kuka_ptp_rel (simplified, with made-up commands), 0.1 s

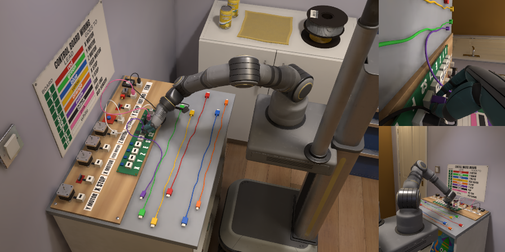R joints -50 54 -50 110 -51 -66 -1, 558 167 899, 70 9 -71, -1 99 11, 5, tips 12 28 104, 13 53 105, 6 37 59. Torso joints 571. Base. Camera 164 1054 1960, 17 -66 -74, -97 -24 0

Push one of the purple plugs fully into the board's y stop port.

PTP_REL {A1 -2.47, A2 -2.51, A3 -1.74, A4 2.58, A5 -0.98, A6 0.54, A7 1.15}
GRIP(10.4)
SET_thumb({thumb_x 0.5, thumb_y -2.3, thumb_z 0.2})
SET_index({index_x -0.5, index_y 1.9, index_z 0.7})
